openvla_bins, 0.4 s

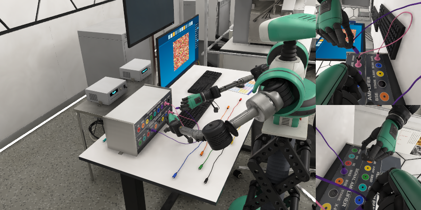R 136 16 1749, -76 21 62, -54 33 -78, 0, tips 18 40 106, 19 53 108, 7 45 64, -11 43 57, -22 42 51. L 49 124 1664, -56 33 76, -43 66 -61, 9, tips 18 -30 107, 18 -64 108, 6 -43 74, -10 -40 66, -22 -39 59. Base. Camera 1031, -6 -88 -48

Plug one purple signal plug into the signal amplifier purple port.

95 134 149 143 127 143 0 128 130 126 128 126 126 128 128 127 128 128 128 128 128 127 110 113 125 138 131 136 23 128 128 128 128 128 128 128 128 128 128 128 128 128 128 128 128 128 128
